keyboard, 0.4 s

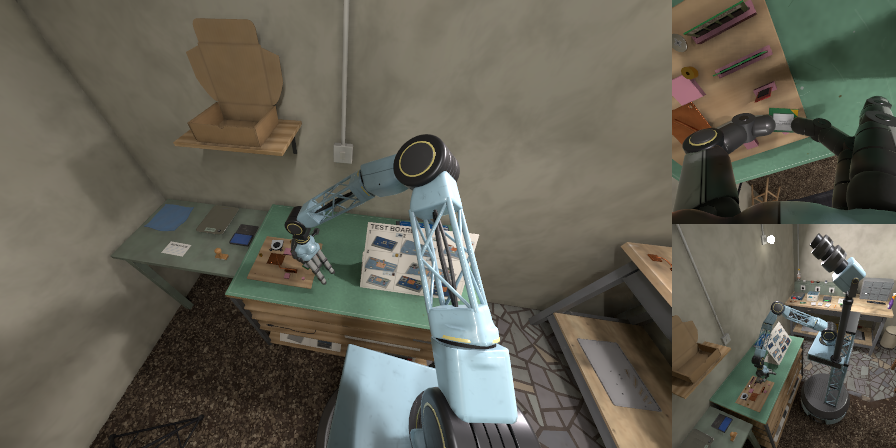R -125 865 537, 3 100 -3, 82 -4 -56, 18, tips 0 -23 158, 30 111 168, 0 19 160, -30 111 168. Base. Head 15 48. Camera 1741, 0 74 67, 100 0 0

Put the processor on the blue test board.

> d23 r36 w59 e15 x15
